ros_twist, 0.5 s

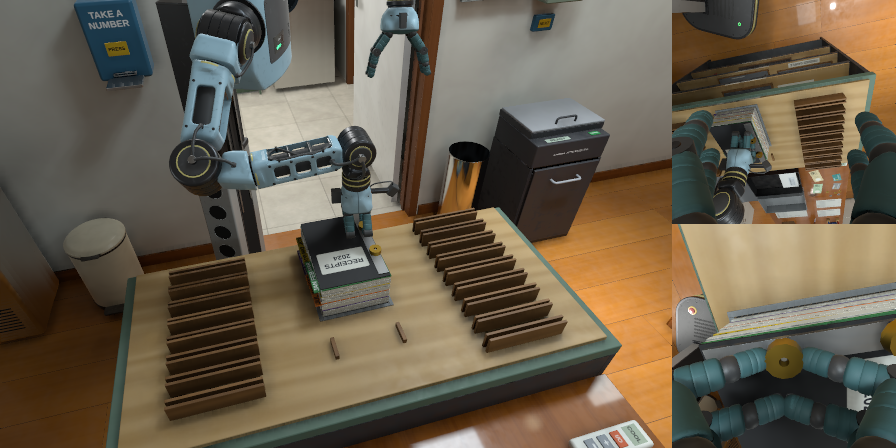R 360 -356 102, 1 0 -100, 26 -97 0, 18, tips 19 -17 108, 19 17 109, -19 6 104, -19 -6 104. L 418 -71 372, 5 -22 -97, 97 23 0, 112, tips 19 66 131, 19 -66 131, -19 -66 131, -19 66 131. Base. Camera 449 -1105 768, -14 75 -65, 99 16 -2

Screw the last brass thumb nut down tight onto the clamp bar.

right_twist: {linear: {x: 0.007, y: 0.020, z: -0.001}, angular: {x: 0.01, y: 0.00, z: -1.19}}
right_gripper: {position: 0.028}
right_thumb: {thumb_x: 0.000, thumb_y: -0.033, thumb_z: 0.013}
right_index: {index_x: 0.000, index_y: 0.044, index_z: 0.022}
right_middle: {middle_x: 0.000, middle_y: 0.023, middle_z: 0.006}
right_ring: {ring_x: 0.000, ring_y: -0.025, ring_z: 0.006}
left_twist: {linear: {x: 0.000, y: 0.001, z: 0.000}, angular: {x: 0.00, y: 0.00, z: 0.00}}
left_gripper: {position: 0.112}
left_thumb: {thumb_x: 0.000, thumb_y: 0.000, thumb_z: 0.000}
left_index: {index_x: 0.000, index_y: 0.000, index_z: 0.000}
left_middle: {middle_x: 0.000, middle_y: 0.000, middle_z: 0.000}
left_ring: {ring_x: 0.000, ring_y: 0.000, ring_z: 0.000}
cmd_vel: {linear: {x: 0.000, y: 0.000}, angular: {z: 0.000}}
